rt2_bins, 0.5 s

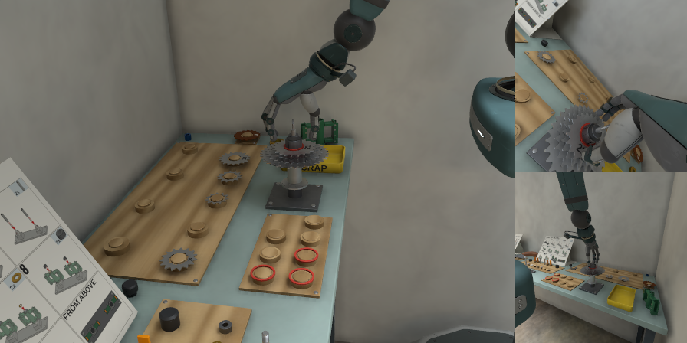R 491 1 147, 2 -6 -100, 100 5 2, 63, tips 15 8 125, 24 86 126, 7 86 125. Base. Camera 329 951 533, 22 -87 -44, -97 -22 -5

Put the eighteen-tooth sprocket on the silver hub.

0 130 124 130 128 128 125 20 128 128 128 128 129 128 128 129 128 128 128 128
